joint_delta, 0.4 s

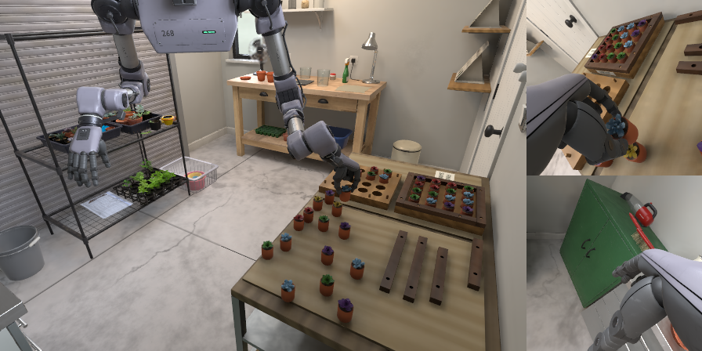R joints -41 9 139 2 -61 7, 259 -290 214, 0 0 -100, 100 0 0, 96, tips 15 -12 123, 26 105 124, 5 106 125, -16 106 122, -40 102 103. L joints -16 16 99 -18 -99 114, 259 466 116, -1 0 -100, 38 -93 0, 16, tips 14 -25 124, 22 -68 125, 5 -45 63, -12 -43 56, -28 -40 51. Torso joints 789. Base. Camera 1100 166 622, -88 4 -46, 5 100 -2

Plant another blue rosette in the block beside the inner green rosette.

R500498500498500498500 L330656556636597591485t501491499i499509498m500500500r500500500l500500500
